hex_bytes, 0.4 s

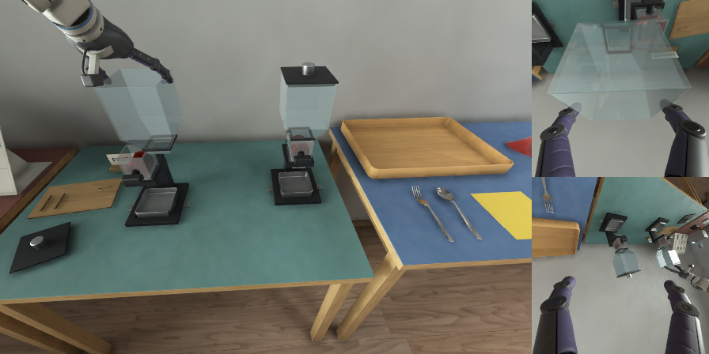R 419 149 253, -60 46 66, -80 -31 -51, 126, tips 0 -74 146, 0 74 147. L -278 167 509, -4 74 67, -100 0 -5, 114, tips 0 66 147, 0 -65 148. Base. Camera 589, 0 66 75, 100 0 0

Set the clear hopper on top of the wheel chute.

7FE803804800800800000800800800800800800782B48807800800800367800800800800800800800800800
